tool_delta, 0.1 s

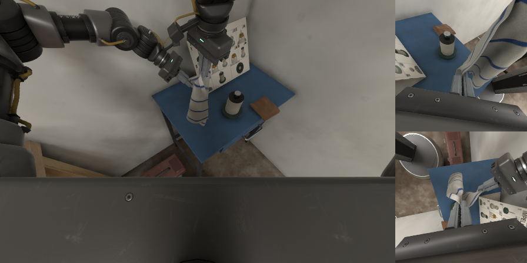R 19 276 358, -8 99 12, -65 -14 75, 3. L -34 399 445, 72 67 -19, -25 0 -97, 2. Base. Head 0 62. Camera 1437, 0 88 47, 100 0 0

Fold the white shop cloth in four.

R500500500500500500502 L496498502500500500498 B500500500
